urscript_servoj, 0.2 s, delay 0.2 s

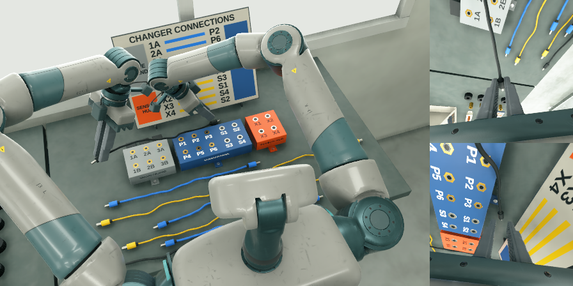R joints 108 4 -119 80 -81 93 -29, 660 -81 66, 8 -48 -87, 99 15 1, 24. L joints 126 28 -121 106 -63 101 -1, 516 252 188, -20 44 -88, -91 -41 0, 13. Torso joints 597. Base. Camera -184 139 1053, 58 -16 -80, -32 -95 -4
servoj([1.8856, 0.0619, -2.0719, 1.3942, -1.4138, 1.6174, -0.5076]) # right
rq_move(207) # right
servoj([2.1974, 0.4973, -2.1068, 1.8513, -1.0941, 1.7553, -0.0228]) # left
rq_move(228) # left
set_torso([0.597])
set_base([0.000, 0.000, 0.0000])

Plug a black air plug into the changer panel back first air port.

servoj([1.8591, 0.1756, -2.0102, 1.4273, -1.3880, 1.5426, -0.6906]) # right
rq_move(255) # left
